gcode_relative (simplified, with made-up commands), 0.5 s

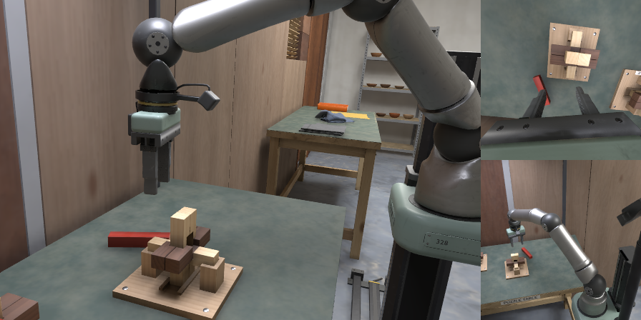R 388 -528 1019, 0 0 -100, 98 20 0, 56. Base. Camera 920 -218 1227, -92 -29 -26, -31 95 6

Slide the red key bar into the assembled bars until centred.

G91 G1 X-37.0 Y-94.1 Z-66.2 A0.0 B0.2 C8.7 S55.7
